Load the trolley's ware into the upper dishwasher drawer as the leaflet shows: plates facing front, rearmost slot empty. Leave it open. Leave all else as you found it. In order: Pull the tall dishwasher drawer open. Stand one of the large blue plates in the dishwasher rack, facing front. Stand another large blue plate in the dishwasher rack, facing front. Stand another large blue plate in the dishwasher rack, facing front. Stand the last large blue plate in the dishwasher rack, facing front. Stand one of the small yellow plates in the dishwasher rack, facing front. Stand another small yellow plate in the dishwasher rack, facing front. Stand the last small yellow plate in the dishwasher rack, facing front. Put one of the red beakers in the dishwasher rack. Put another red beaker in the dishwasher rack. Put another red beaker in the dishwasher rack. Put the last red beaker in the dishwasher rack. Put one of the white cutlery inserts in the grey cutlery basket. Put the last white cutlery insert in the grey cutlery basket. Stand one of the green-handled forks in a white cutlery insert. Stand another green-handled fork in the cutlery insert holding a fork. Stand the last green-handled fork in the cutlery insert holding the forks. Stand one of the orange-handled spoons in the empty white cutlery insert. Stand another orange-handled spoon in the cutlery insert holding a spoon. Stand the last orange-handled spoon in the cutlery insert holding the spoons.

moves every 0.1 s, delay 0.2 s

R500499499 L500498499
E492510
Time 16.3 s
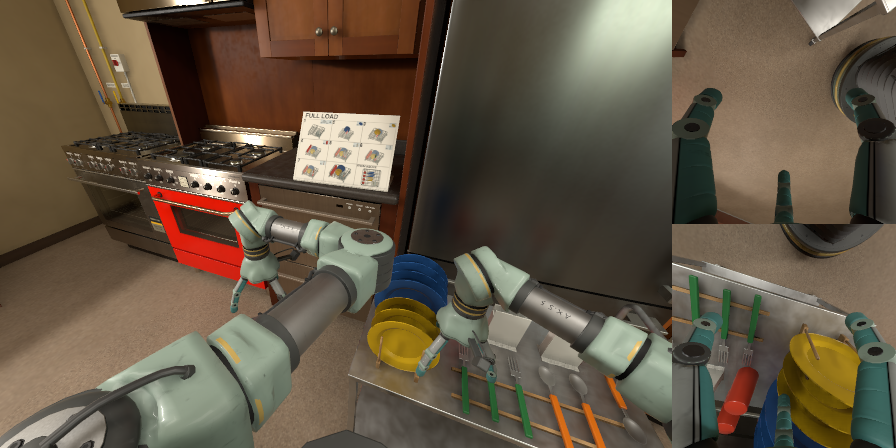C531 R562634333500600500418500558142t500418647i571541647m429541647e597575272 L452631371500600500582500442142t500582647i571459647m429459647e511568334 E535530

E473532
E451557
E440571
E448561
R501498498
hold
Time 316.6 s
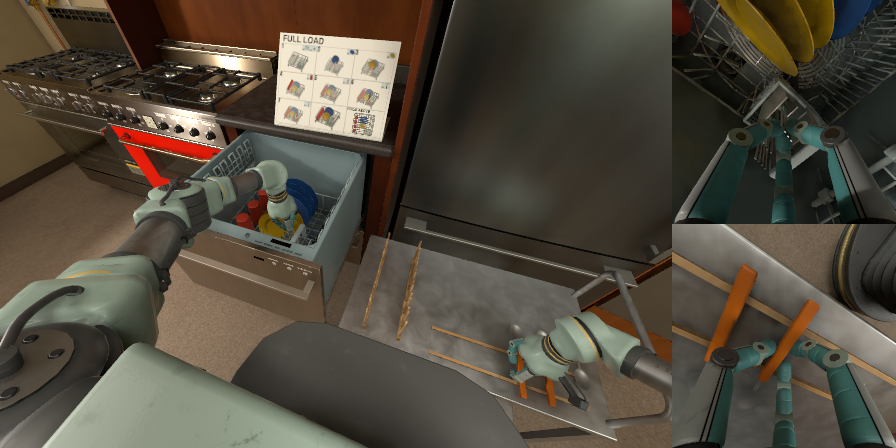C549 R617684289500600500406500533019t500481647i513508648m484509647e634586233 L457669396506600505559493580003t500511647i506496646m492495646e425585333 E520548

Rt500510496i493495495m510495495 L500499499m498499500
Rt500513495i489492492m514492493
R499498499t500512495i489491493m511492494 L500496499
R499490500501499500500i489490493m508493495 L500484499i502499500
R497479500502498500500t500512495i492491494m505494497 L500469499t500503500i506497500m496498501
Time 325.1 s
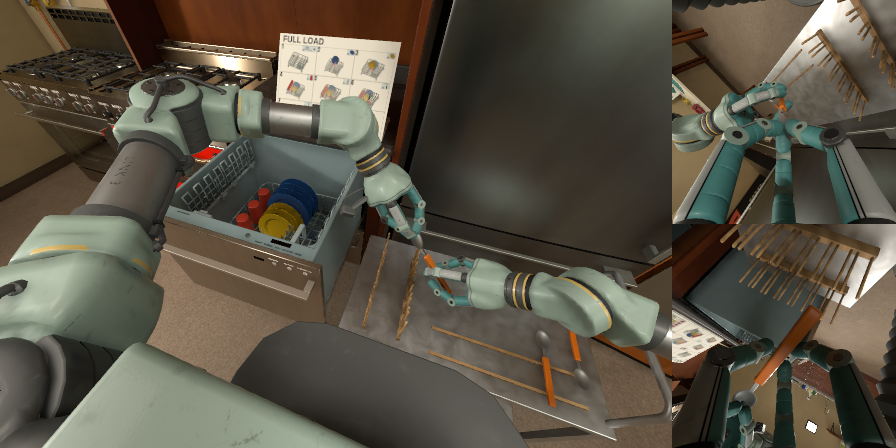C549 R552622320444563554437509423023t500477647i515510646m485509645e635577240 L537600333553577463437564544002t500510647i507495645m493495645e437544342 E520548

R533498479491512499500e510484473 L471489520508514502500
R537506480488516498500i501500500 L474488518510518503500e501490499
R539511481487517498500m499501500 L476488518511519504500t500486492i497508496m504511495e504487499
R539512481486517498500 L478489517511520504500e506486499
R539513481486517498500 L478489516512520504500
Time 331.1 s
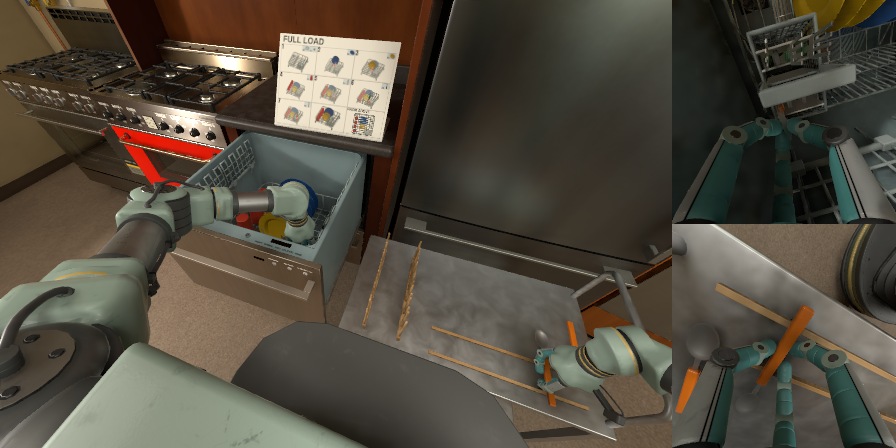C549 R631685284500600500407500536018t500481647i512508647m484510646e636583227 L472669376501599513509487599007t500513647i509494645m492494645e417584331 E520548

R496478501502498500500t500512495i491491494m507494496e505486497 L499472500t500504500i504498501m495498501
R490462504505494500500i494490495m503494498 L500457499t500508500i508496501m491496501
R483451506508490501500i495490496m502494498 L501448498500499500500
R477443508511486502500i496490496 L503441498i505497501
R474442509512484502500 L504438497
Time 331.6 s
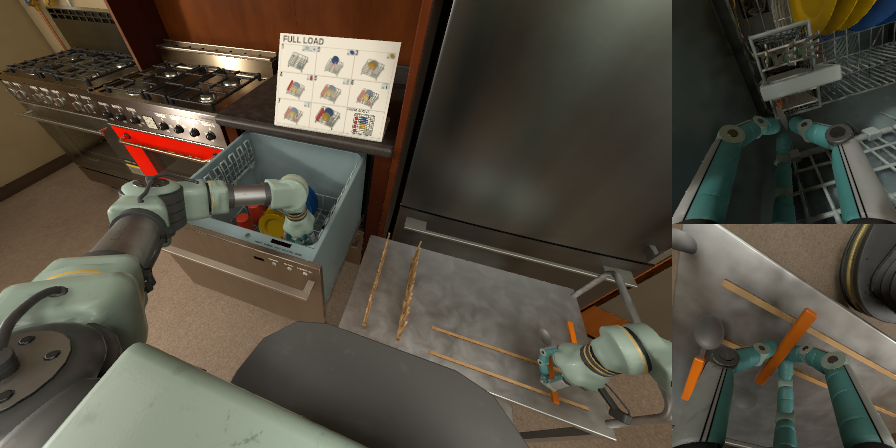C549 R630679284500600502406499534009t500482646i507508644m491507643e637579225 L472661376501599513509487599015t500517647i513492646m487492646e415580332 E520548

R470445512513483502500i496489496m502493498 L508438495498498499500
R466451515513483502500 L512439492496496498500
R461459516514482503500 L518443488492491497500
R459466518514482503500i497489496 L523447485490488496500
R456473518514482503500 L527455481488486495500
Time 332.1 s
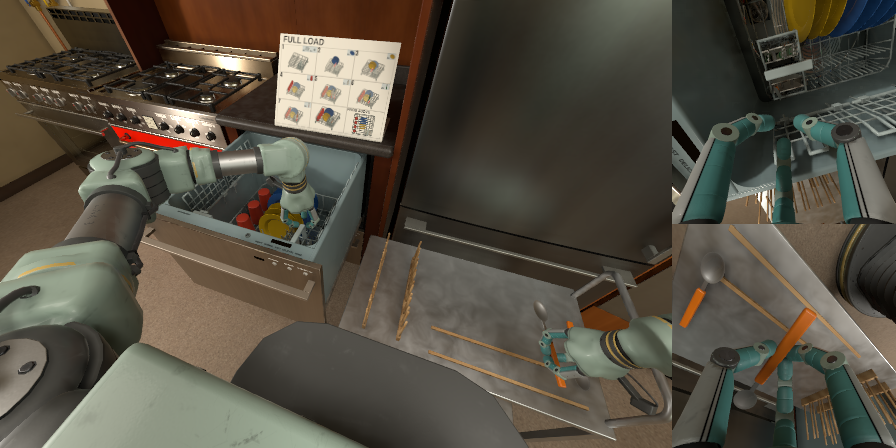C549 R618655290495598520401493510010t500482647i507507645m491507644e641569216 L475635375502599512506488599026t500521647i518490647m482490647e412566334 E520548

R455477520514482503500t500513494i498488496m501494498e500501510 L529462480487485494500
R454480519514481503500e499502514 L528469479486484494500
R455481519514481503500 L528472479486483494500
R454480519515482502500m500494499 L528473479487483494500
R454480520515482502500 L529473479487483493500
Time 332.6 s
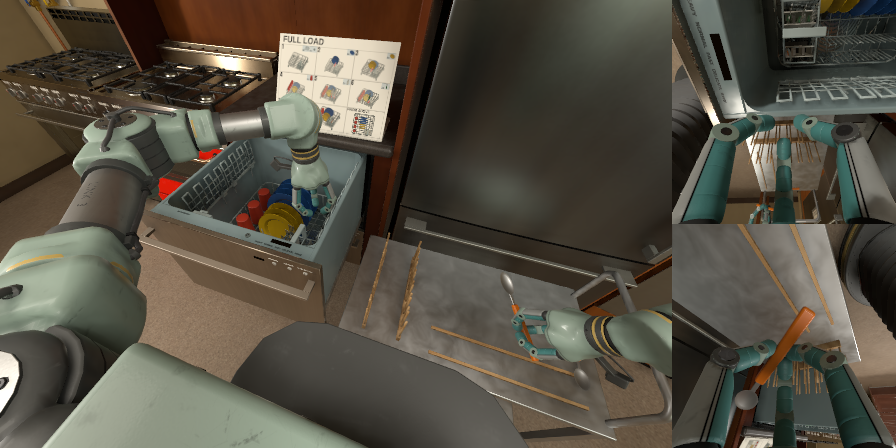C549 R599642299482591537403490480010t500482647i507506645m491506644e641568217 L487615367509599495485506599026t500521647i518490647m482490647e418554338 E520548

R454480520515482502500 L529474479487484493500
R455481520514481503500t500514493i498489496m499493498 L529473479487484493500e512487503
R455481520514482503500 L528474479487484494500
R455481520514482503500e494507527 L528473479487483494500
R454480520515482503500e493506529 L528474479486483494500
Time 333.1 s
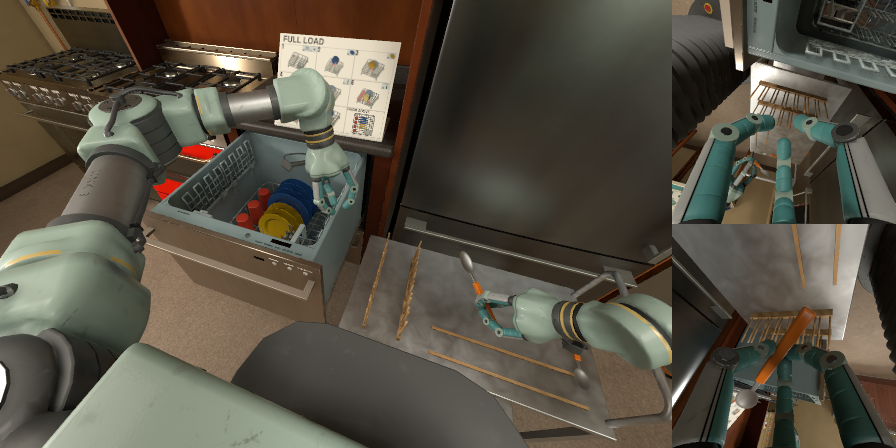C549 R578634309467580549413494451010t500481647i507506645m491506644e640572225 L501604357522595479462528588026t500521647i518490647m482490647e424548339 E520548

R455480520515482502500 L528473478486484493500
R460483518513484502500 L529475478486484493500
R467486514510487502500 L530478477487484493500
R480490509506492501500 L535486476487484494500
Rm498493500 L538496475488485494500
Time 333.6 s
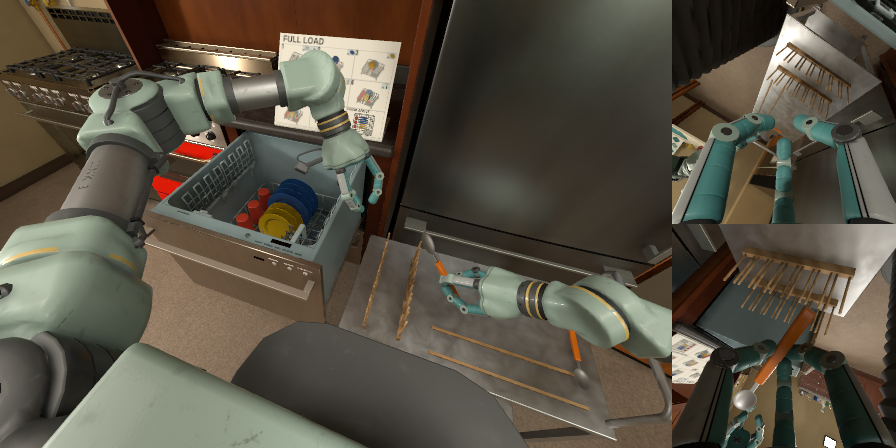C549 R558625318450567554430505429010t500481647i507506645m490506644e637575237 L514592348538587467445549568026t500521647i518490647m482490647e426544340 E520548

R498498500501499500500 L536506478491488495500
L529511483494492497500
L517509490497496498500e512508503
Le505503501
L500500498
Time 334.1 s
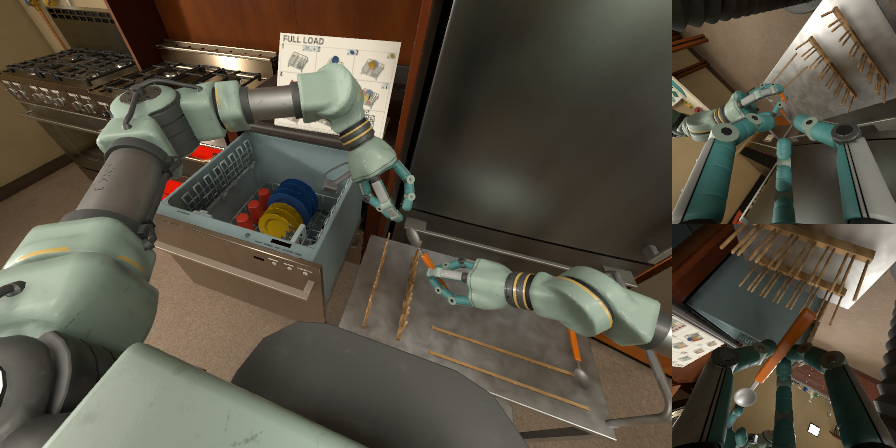C549 R553623320445564554435508424010t500481647i507506645m490506645e635576240 L530591338551578464437563546026t500521647i518490647m482490647e431547341 E520548

hold
hold
Rt500515493i499490497m499493498
hold
R499499499501500501500 L500500499
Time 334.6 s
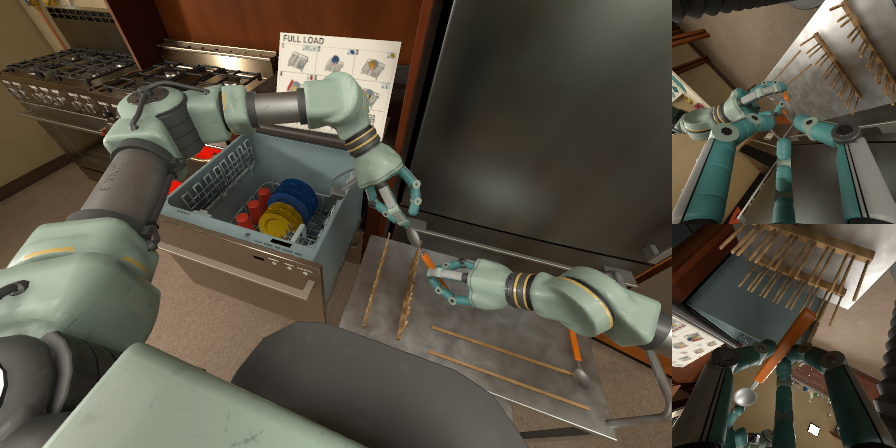C549 R553623320445564554435508424010t500481647i507506645m490506645e635576240 L532592337553577463437564544026t500521647i518490647m482490647e433547341 E520548

R499500498503497503500 L503505496
R499501498506495506500 L507510494
R500501498 L509514492
R500500499503498503500 L510513492
L509513492
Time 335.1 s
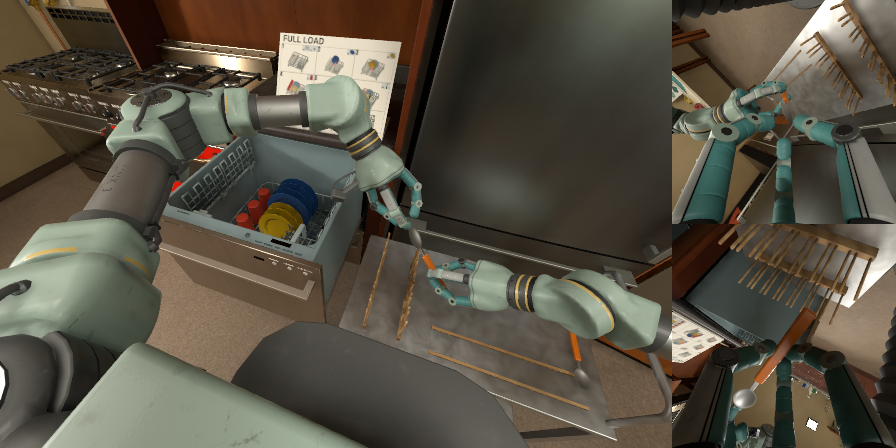C549 R553623320441561554437508422010t500481647i507506645m490506644e636576238 L533594336553577463437564544026t500521647i518490647m482490647e434548341 E520548

L507511493
L504507495
hold
hold
Lt500495499i497502500m504502500
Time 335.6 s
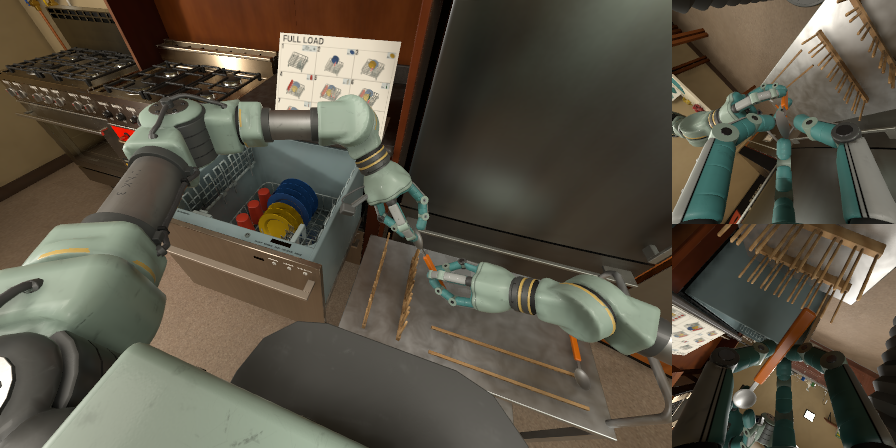C549 R553624320439558554439509422010t500481647i507506645m490506644e636576237 L537599333552577463437564544026t500521647i518490647m482490647e437552342 E520548

Lt500494499i496503500
Lt500494500i496503500m504503500
Lt500495500i495503500m504503500
Lt500496500i495502500m504503500
Lt500495500i495503500m505502500
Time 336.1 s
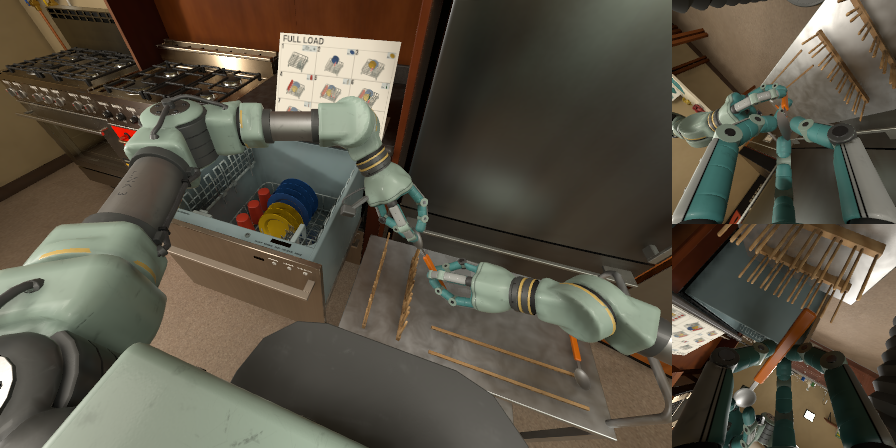C549 R553623320439558554439509422010t500481647i507506645m490506644e636576237 L537600333553577463437564544017t500516646i515492647m486492647e437552342 E520548

Lt500495500i495503500m505502500
Lt500501500i495503500m505503500
Lt500501499i494504499m500501499
Lt500496498i496503497m503502498
Lt500491497i493505495m508505495
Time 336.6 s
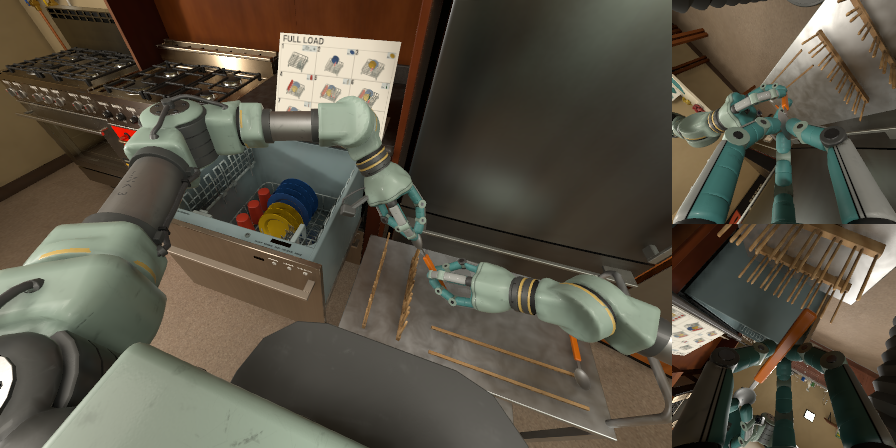C549 R553624320439558554438509422010t500481647i507506645m490506644e636576237 L537599333553577463437564544007t500512647i509494648m491494648e437552342 E520548

Lt500487495i489507492m513508493
Lt500487494i487509490m513509491
Lm512509492
hold
Li488509492
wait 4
R498499498
hold
hold
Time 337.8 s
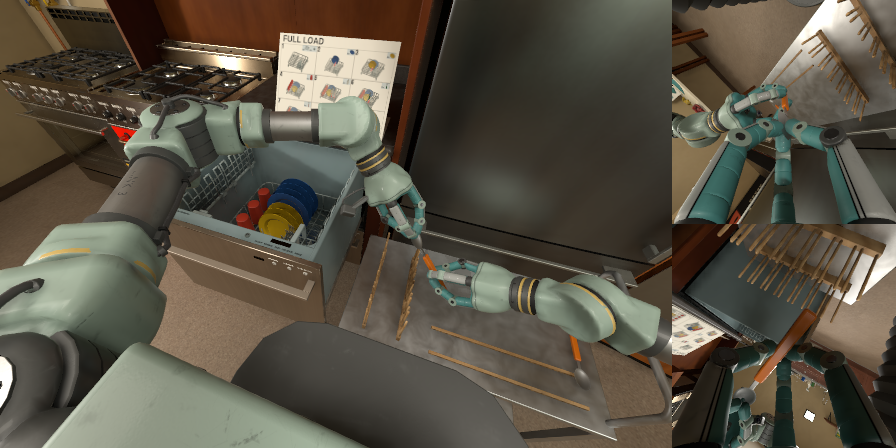C549 R553623320439558554438509422010t500481647i507506645m490506644e636576237 L537600333552577463437564544001t500510647i506495646m494495646e437552342 E520548

hold
Rt500514493i498492497m500496499
Rt500504499i507497502m492501503
Rt500483505i525510507m475511508
Rt500458505i542520508m452527506
Rt500446501i557532500m453529502
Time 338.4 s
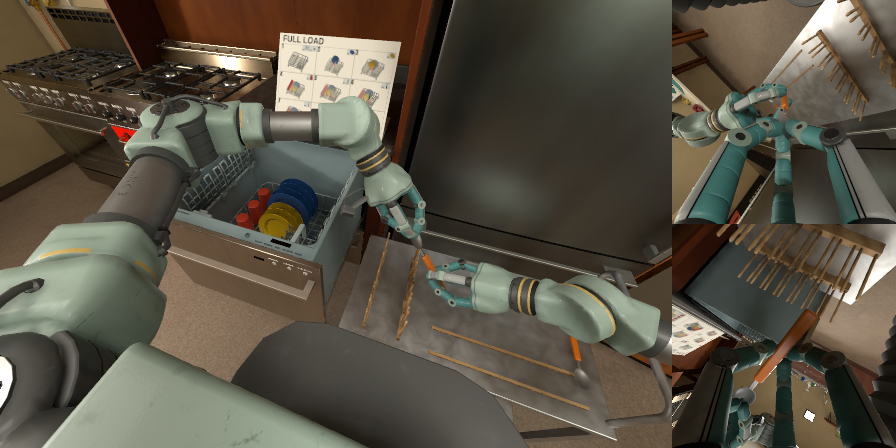C549 R553624320439558554438509422014t500480647i509507646m487507646e636577237 L537600333552577463437564544001t500510647i506495646m494495646e437552342 E520548

Rt500461497i542526495m464524495
Rt500476495i526516493m479513494
Rt500487496i510507496
Rt500493497m495503498 Li489509492m511509492
Rt500496498 Li490509492m510509492
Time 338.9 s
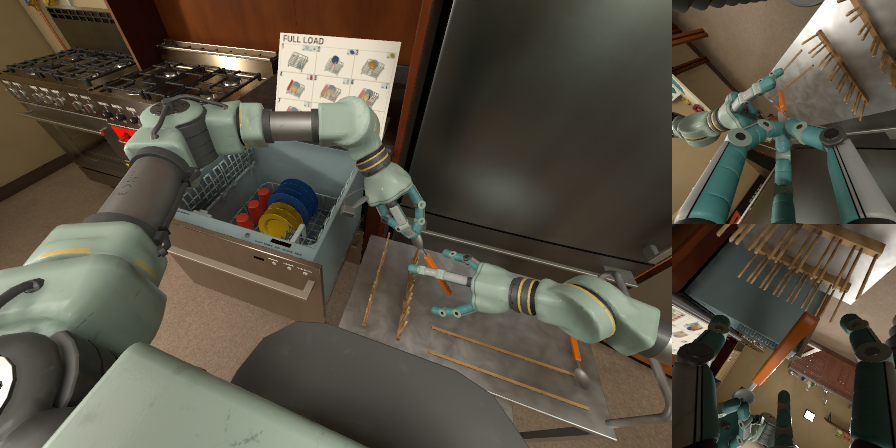C549 R553624320439558554439509422140t500423649i569539648m432539648e636577237 L537600333552577463437564544001t500510647i506495646m494495646e437552342 E520548

R501497498t500508500i495497500m504498500 Li489509492m511508492
R507492493t500515500i490494500m510494500 Li488508492
R515489488500498498500t500513500m510495500 L496498501
R521491487500494496500t500508499i491495499m509495499e508475489 L487495508500501500500
R525497490500490494500t500504499i491495499m509495499 L478492516502503501500
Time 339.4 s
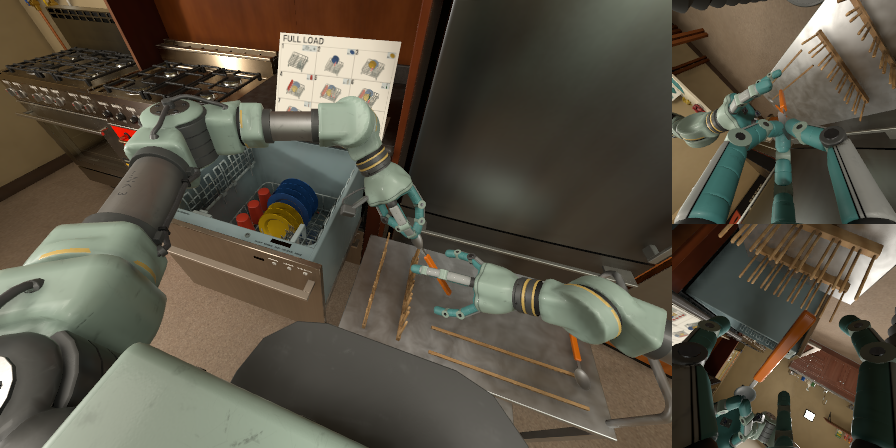C549 R555622319439558554439509422128t500429647i563536647m437536647e636576236 L537600333553577463437564544001t500510647i506495646m494495646e437552342 E520548

R527501494500488492500t500504500i491495500m509495500 L472490522505509502500
R527504496500486491500t500505500i490494500m510494500 L472489523508514502500
R527505497500485490500t500506500i489494500m510494500 L475488522510518503500
R527506497500485490500t500508500i490494500m510494500 L478488521511520503500
R526506497501485490500t500508500i490494499m510494499 L479489520512520504500
